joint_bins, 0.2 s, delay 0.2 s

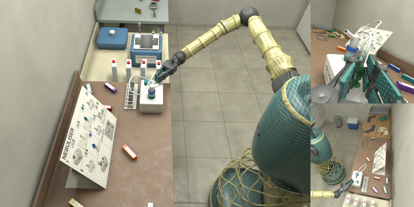R joints 122 67 31 105 42 -45 43, 747 -307 135, 42 91 1, 91 -42 1, 13. Torso joints 558. Base. Camera 574 826 1192, 11 -65 -75, -98 -19 2

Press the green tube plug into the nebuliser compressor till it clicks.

125 127 129 127 129 127 125 17 128 128 128 128
